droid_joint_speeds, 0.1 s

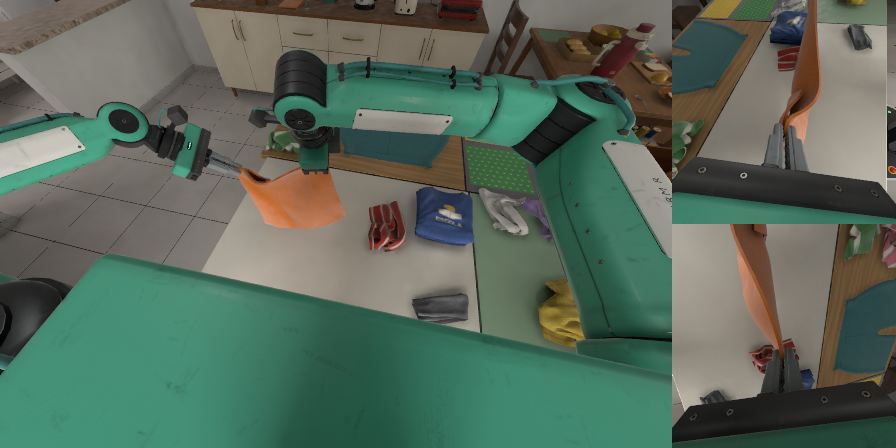R joints 93 2 -84 104 73 -100 1, 484 124 1146, 35 -1 -94, 92 17 35, 3. L joints 86 91 -94 121 122 -48 -74, 475 349 1095, 29 -67 -68, -95 -15 -26, 4. Torso joints 726. Base. Head 12 58. Camera 122 18 1502, 51 11 -85, 21 -98 0

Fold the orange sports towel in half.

[0.31, -0.13, -0.30, -0.14, 0.04, 0.00, -0.32, 1.00, -0.17, -0.04, -0.17, 0.04, 0.06, 0.63, 0.06, 1.00, 0.048, 0.000, 0.000, 0.00, 0.00, 0.00]
